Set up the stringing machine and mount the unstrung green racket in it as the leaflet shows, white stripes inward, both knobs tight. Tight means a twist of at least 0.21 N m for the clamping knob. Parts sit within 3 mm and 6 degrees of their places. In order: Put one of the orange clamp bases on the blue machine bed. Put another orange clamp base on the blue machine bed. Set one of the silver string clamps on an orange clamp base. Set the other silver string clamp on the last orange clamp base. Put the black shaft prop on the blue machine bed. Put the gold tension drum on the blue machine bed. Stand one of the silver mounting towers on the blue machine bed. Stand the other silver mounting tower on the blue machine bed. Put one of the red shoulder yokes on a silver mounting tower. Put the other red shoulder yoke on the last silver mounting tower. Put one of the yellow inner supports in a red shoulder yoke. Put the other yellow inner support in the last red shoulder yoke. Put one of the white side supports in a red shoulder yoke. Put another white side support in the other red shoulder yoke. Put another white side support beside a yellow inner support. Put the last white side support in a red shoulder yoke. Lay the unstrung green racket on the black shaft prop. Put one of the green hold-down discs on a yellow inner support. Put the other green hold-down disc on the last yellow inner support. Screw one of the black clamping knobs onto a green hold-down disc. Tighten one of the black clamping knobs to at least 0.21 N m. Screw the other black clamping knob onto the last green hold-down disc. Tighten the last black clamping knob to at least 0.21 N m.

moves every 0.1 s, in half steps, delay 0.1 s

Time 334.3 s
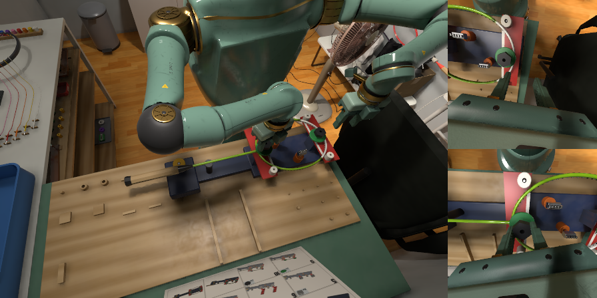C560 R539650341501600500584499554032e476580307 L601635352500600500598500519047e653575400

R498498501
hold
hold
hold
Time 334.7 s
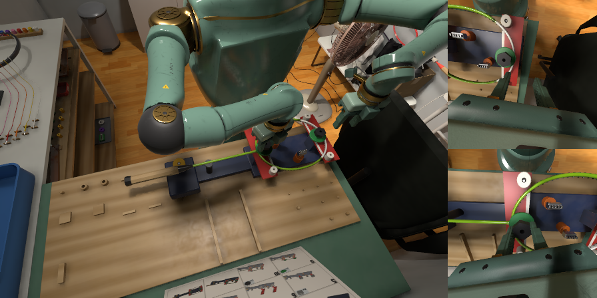C560 R539650341501600501584499554032e476580307 L600635351500600500598500519047e653575400

hold
hold
R497500502501524502500
R497502502501568502500
R497504502501600502500
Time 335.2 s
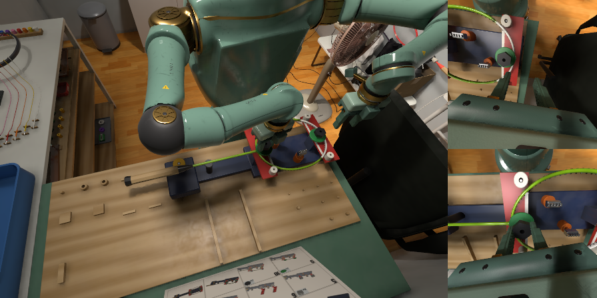C560 R539650341501600501594499535032e475581307 L600635352500600500598500519047e653575400

R497506502501612502500
R498504504501616502500
R498504504501616502500
R498502504501614502500
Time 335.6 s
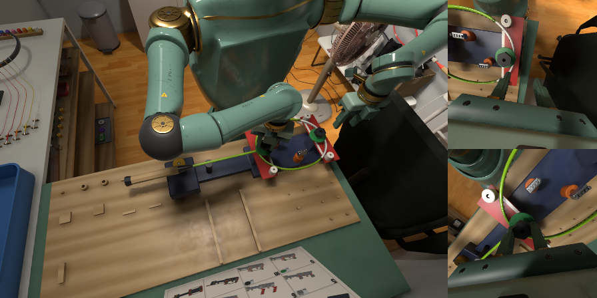C560 R539650341501600500590499456032e474588307 L600635351500600500598500519047e653575400

R499502503501614502500
R499502503501614502500
R499502503501616502500
R499502503501616502500
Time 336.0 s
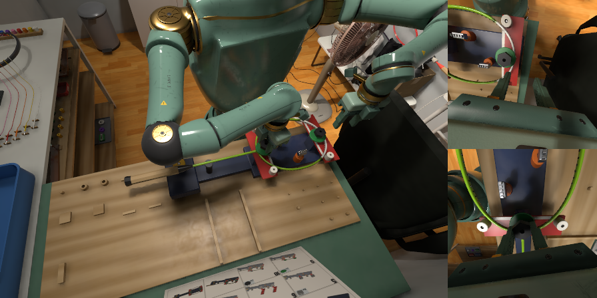C560 R539650341501600500530500404032e473594307 L600635352500600500598500519047e653575400

R499502503502616503500
R499502503502614503500
R498502501501614502500
R498502501501614502500
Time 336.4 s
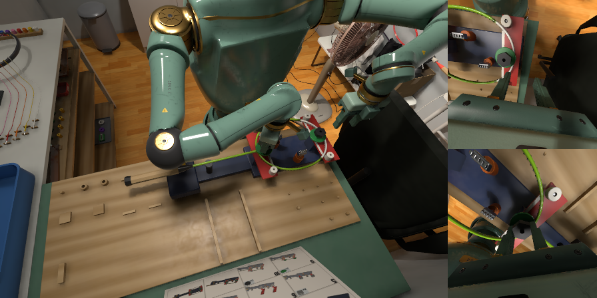C560 R539650341501600500450501413032e473601308 L600635352500600500598500519047e653575400

R498502501501616502500
R498502501499616503500
R498502501499614503500
R497502499499614503500
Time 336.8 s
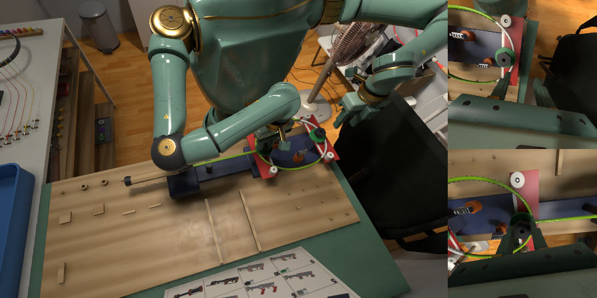C560 R539649341501600501403501478032e474609310 L601635352500600500598500519047e653575400

R496502500499614503500
R496500500499616503500
R496502500500616504500
R496502500500614504500
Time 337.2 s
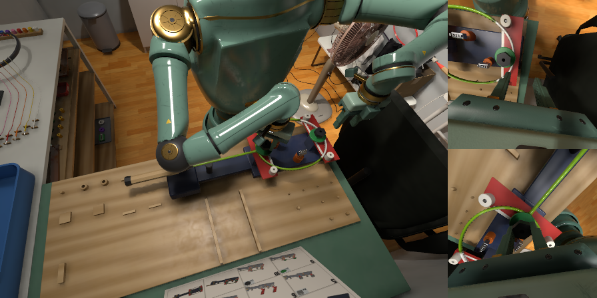C560 R539649341502600500417501556032e474616313 L601635352500600500598500519047e653575400

R494502501500614504500
R494502501502590503500
R494502501502548503500
hold
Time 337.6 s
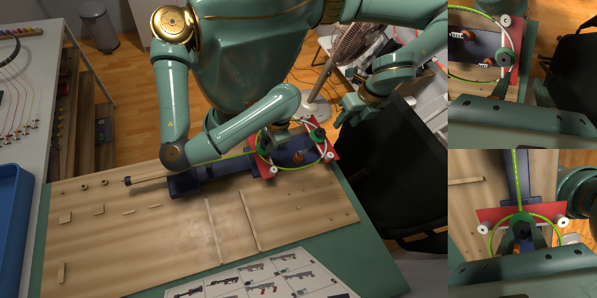C560 R540649341502600500464500593032e475618314 L601635352500600500598500519047e653575400

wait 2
R497496502501500502500
R494494501
R492494502
hold
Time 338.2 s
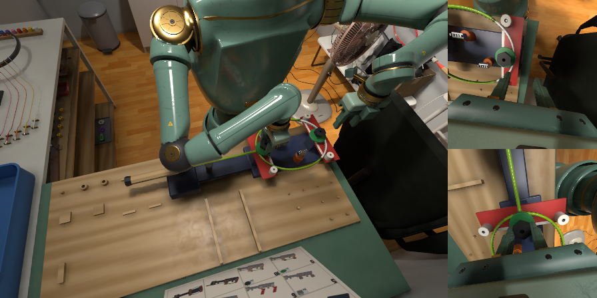C560 R540649341502600500465500594032e475618314 L601635351500600500598500519047e653575400

hold
R492496502502500503500e501488495
R492498502e499486494
hold
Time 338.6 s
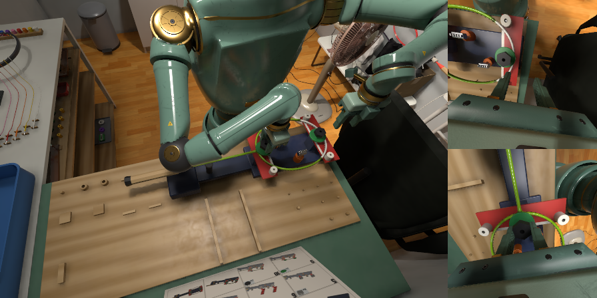C560 R540649341502600500465500594032e475617314 L601635351500600500598500519047e653575400

hold
hold
R498498501500500500500
hold
hold
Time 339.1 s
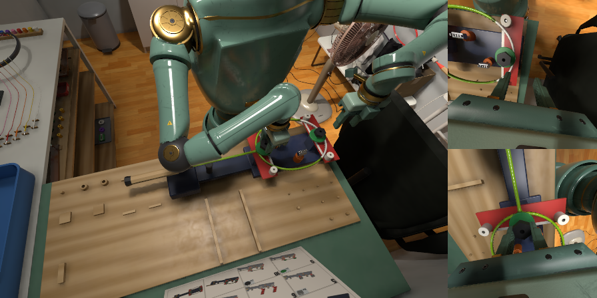C560 R540649341502600500465500594032e475617314 L600635351500600500598500519047e653575400

hold
R498498501
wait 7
R498498501500500500514
hold
hold
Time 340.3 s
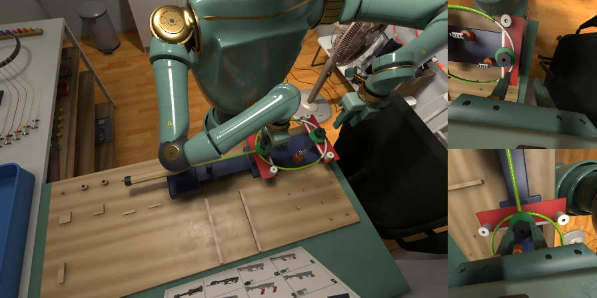C560 R540649341502600500465500594046e475617314 L600635351500600500598500519047e653575400

R501500502
R500500500500494500500
R498498501501458502500e497460483
R496498500501414502500e491416468
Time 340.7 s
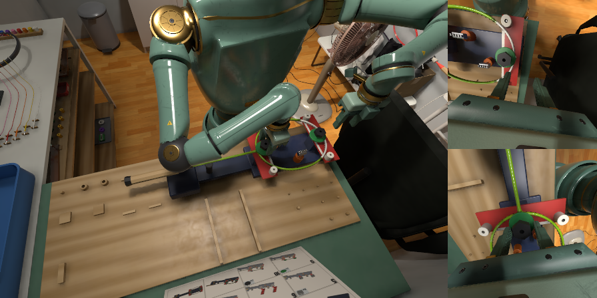C560 R540650341501600500461500592046e475614313 L600635351500600500598500519047e653575400

R496496500502388499500e492408470
R498496501502384499500
R498498501502382499500
R500498500502382499500
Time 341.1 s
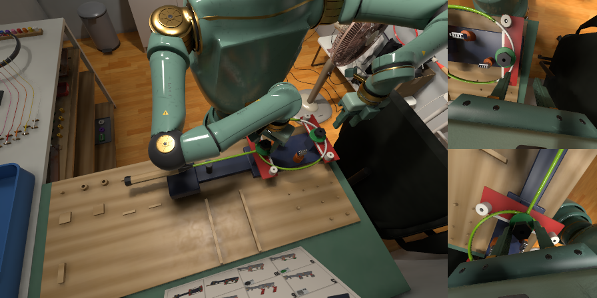C560 R539649341500600500407500537046e474599308 L600635351500600500598500519047e653575400

R500498500502382499500
R500498500502384499500
R500498500501384497500
R500498500501384497500
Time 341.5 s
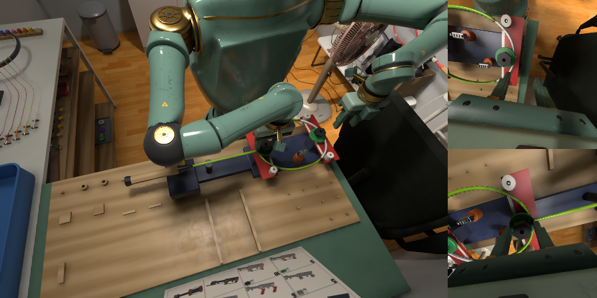C560 R539649341500600501411500454046e474591307 L600635351500600500598500519047e653575400

R500498500502382499500
R500498500502382499500
R500498500501384497500
R501498502501384497500
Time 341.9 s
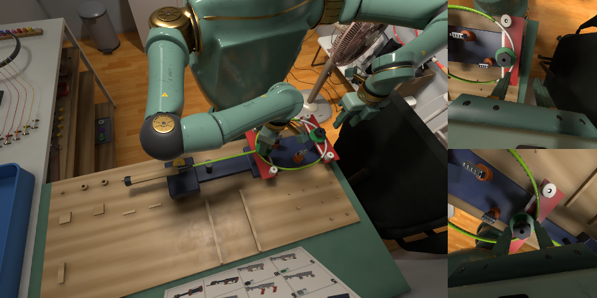C560 R539649341500600501475501403046e475583307 L600635351500600500598500519047e653575400

R501498502499382498500e505478501
R500498500500382500500
R500498500500384500500
R500498500500384500500
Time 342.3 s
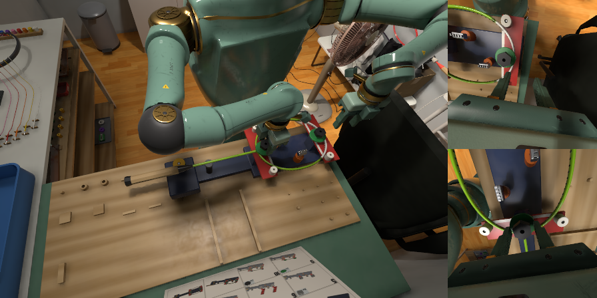C560 R539649341500600501557501418046e476577307 L600635352500600500598500519047e653575400

R498498501502382499500
R500498500502382499500
R500500500501382497500
R500500500499384498500
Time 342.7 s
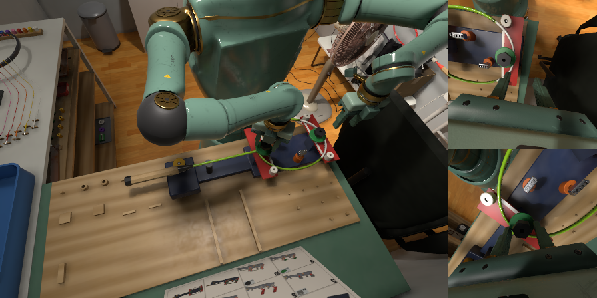C560 R539649341500600501599500488046e477571308 L600635351500600500598500519047e653575400

R498498501500384500500
R500498500500386500500
R501498502500410500500
R501498502500442500460
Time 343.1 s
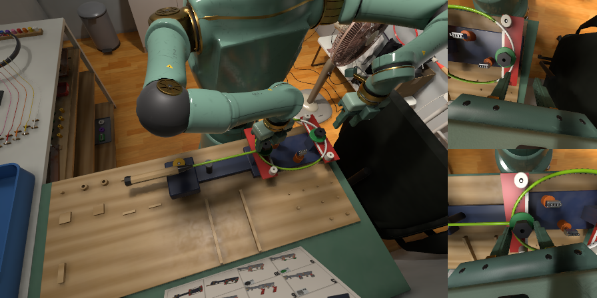C560 R539649341500600501576499564046e479566309 L600635352500600500598500519047e653575400

R500498500500472500460
R500500500500492500466
hold
R500500500500506500500
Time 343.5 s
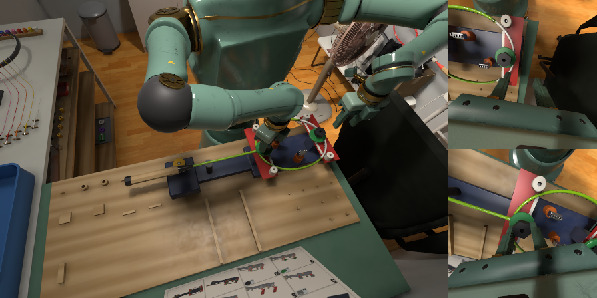C560 R539649341500600501563499577032e479566309 L600635352500600500598500519047e653575400

R498500501500544500500
R498500501500588500500
R498500501500612500500
R498500501500618500500
